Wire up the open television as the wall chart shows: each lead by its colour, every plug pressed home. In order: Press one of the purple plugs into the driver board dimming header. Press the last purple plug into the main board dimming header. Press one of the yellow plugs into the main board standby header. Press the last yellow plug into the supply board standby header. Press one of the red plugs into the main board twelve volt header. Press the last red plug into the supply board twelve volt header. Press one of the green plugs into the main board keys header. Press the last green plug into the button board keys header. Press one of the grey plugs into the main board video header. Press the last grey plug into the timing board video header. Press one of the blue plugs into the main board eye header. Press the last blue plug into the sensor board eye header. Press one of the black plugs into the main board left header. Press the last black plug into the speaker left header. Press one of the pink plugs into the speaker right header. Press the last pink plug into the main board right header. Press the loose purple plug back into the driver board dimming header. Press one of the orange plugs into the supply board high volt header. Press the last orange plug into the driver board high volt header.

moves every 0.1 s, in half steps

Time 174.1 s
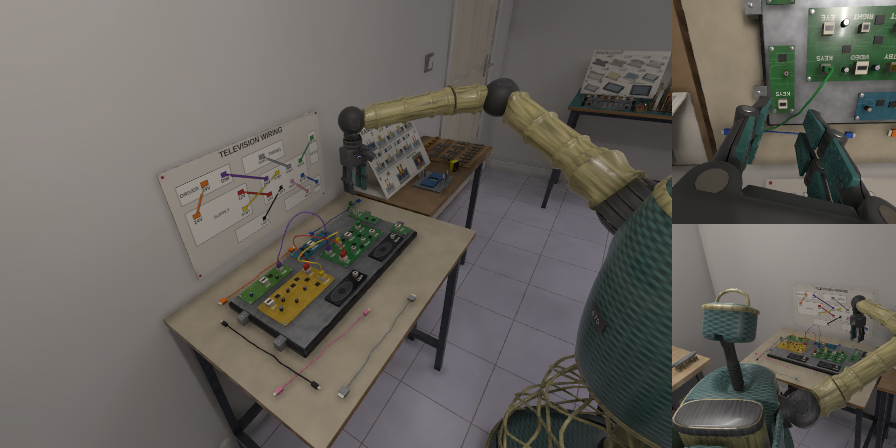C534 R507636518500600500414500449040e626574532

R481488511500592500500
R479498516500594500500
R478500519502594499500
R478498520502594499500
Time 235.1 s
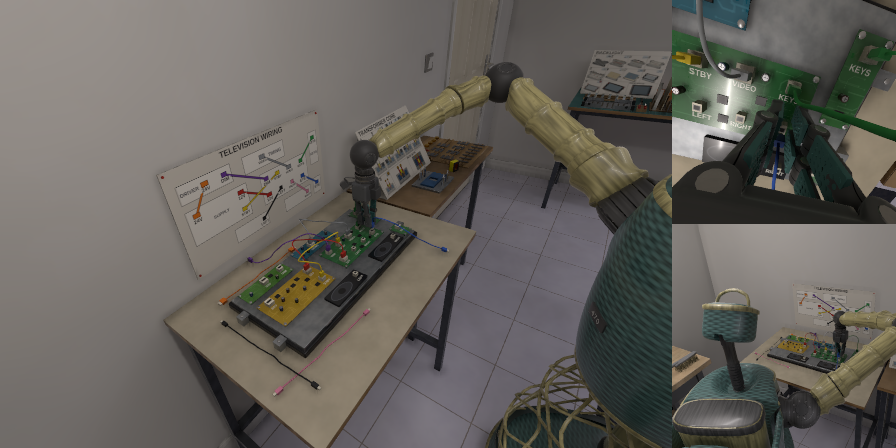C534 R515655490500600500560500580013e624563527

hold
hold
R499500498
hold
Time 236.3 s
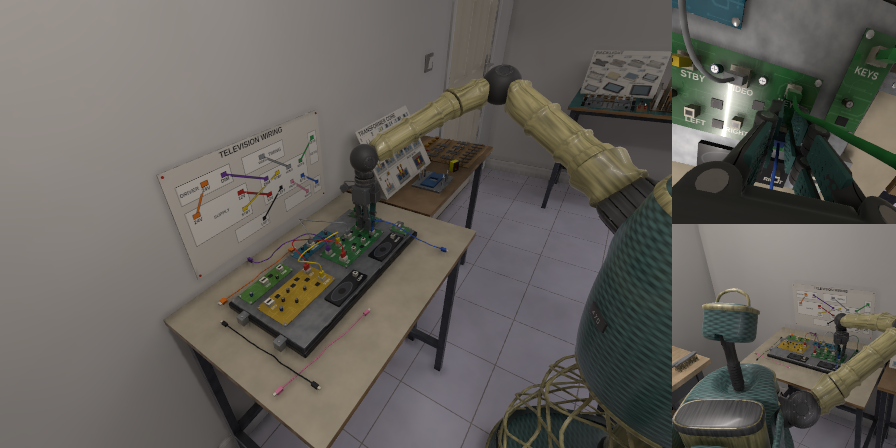C534 R514658490501600499560500580013e623564527

hold
hold
R499506498
R499498498
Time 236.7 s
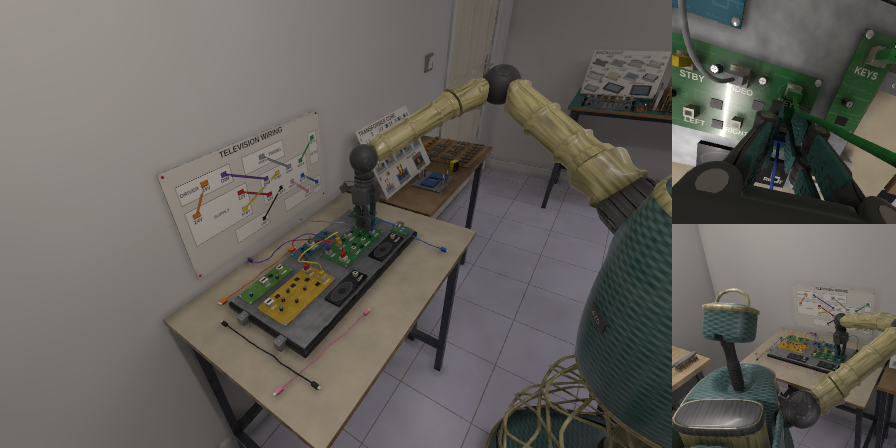C534 R514658490501600499560500580013e623564527

hold
hold
R499498498500500500510
hold
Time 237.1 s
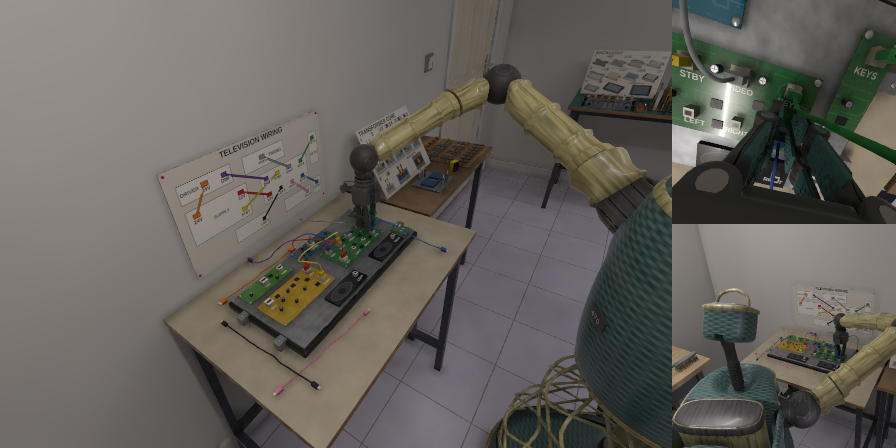C534 R514658490500600500560500580018e623564527

hold
hold
R500490500
R500474500
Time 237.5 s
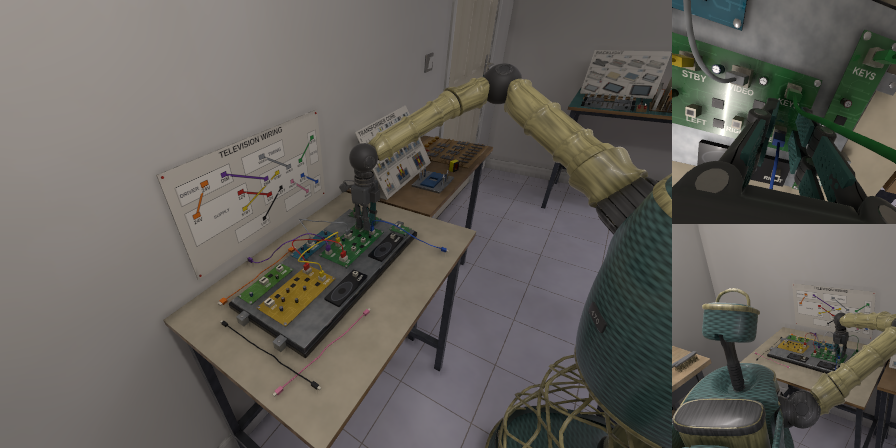C534 R514657490500600499560500580023e623564527

R499446498e516490502
R501414497
R501394497500498500500
R500384496500492500500
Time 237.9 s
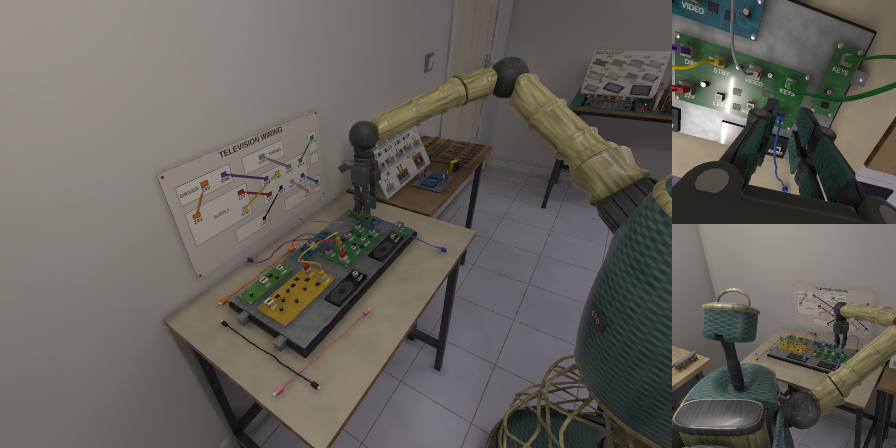C534 R515637490499600499559501581023e627559526

R505388491502476499517
R511402484502454499500
R520430476499432498500
R532462468499416498500
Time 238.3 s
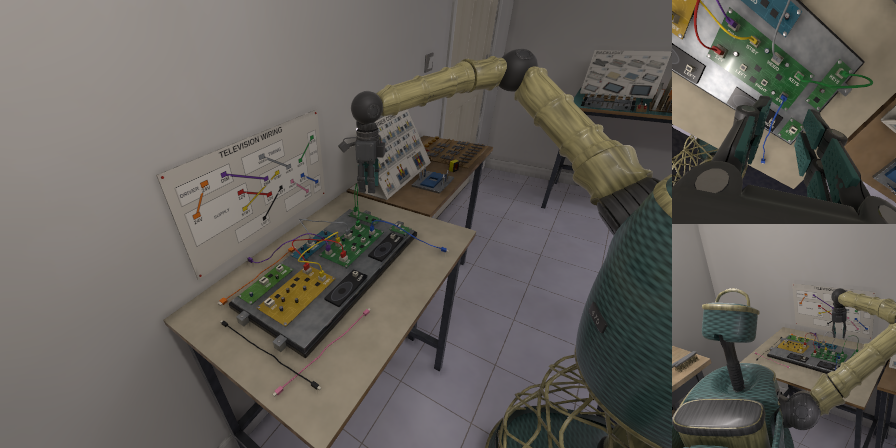C534 R518619486500600500522500597040e631554525

R540484467500408500500
R546494465498404501500
R550500465497406499500
R553500466499406498500e527532521
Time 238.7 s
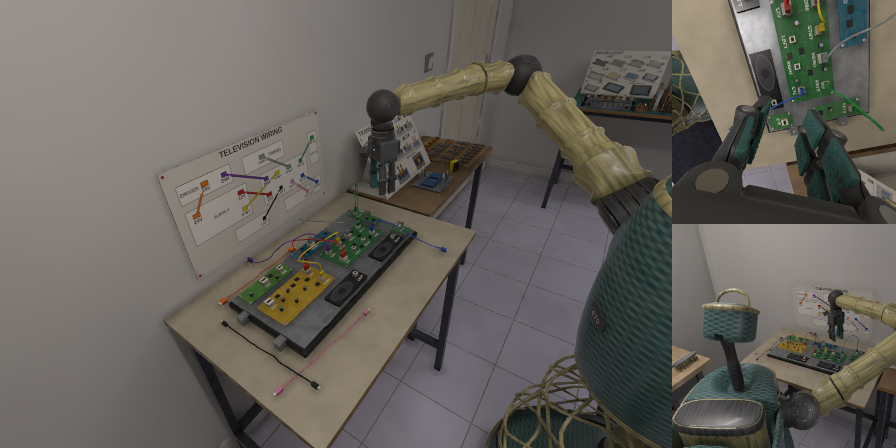C534 R529618479500600500452500588040e637559529

R556500469499406498500
R561500471499406498500
R562498473497406499500
R563498474497406499500
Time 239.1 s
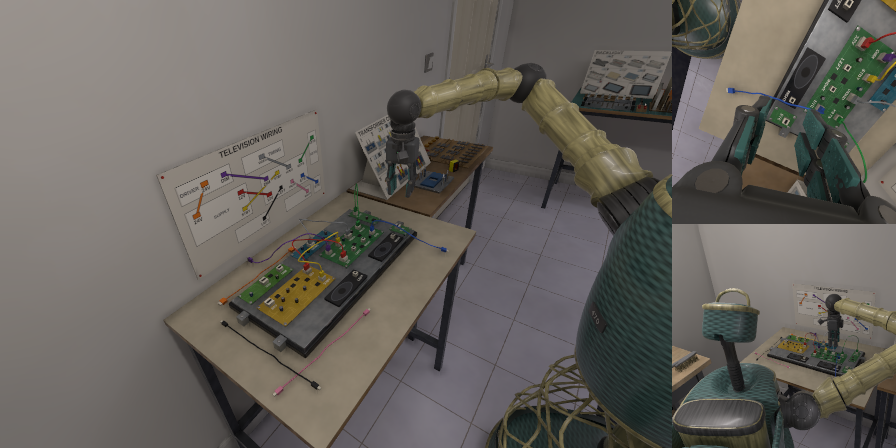C534 R542618473500600500406500534040e645566533

R563500479499406498500
R564500483499406498500
R566500486497406499500
R566500491499406498500
